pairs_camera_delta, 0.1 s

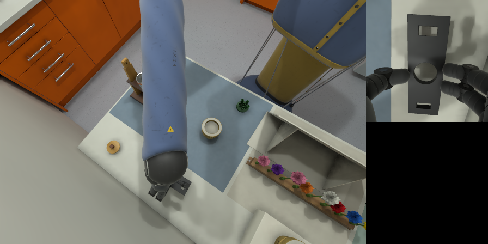R -56 219 692, 1 37 93, -51 80 -31, 48, tips 0 -38 162, 15 32 160, -15 32 160. Base. Camera 782, -4 -33 -94

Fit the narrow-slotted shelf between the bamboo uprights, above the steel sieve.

position x=-10 y=-21 z=-23 rotation rx=-4.9 ry=-4.7 rz=+0.8 grip=-15 thumb thumb_x=+0 thumb_y=+6 thumb_z=-3 index index_x=+0 index_y=-5 index_z=-1 middle middle_x=+0 middle_y=-4 middle_z=-1 | base forward=+0 left=+0 turn_left=+0.0
